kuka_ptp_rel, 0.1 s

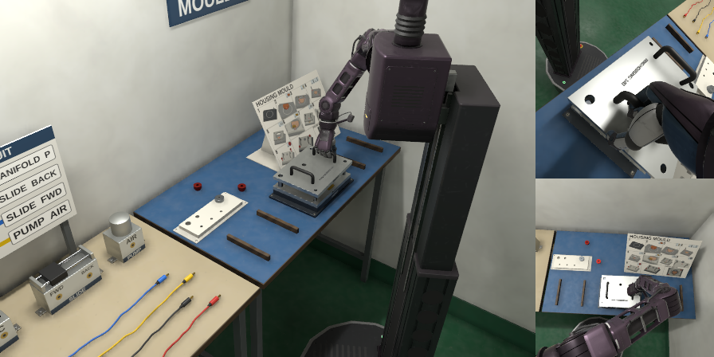R joints -4 77 -57 80 118 -32 -95, 185 -448 103, -23 -27 -93, 35 87 -34, 5, tips 18 17 104, 17 36 54, 4 33 52, -8 27 53, -16 28 67. Torso joints 934. Base. Camera 242 1108 1070, 10 -82 -57, -99 -11 0

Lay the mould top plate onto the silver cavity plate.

PTP_REL {A1 -0.33, A2 -0.51, A3 0.46, A4 -0.79, A5 0.84, A6 -0.30, A7 -1.26}
GRIP(0.0)
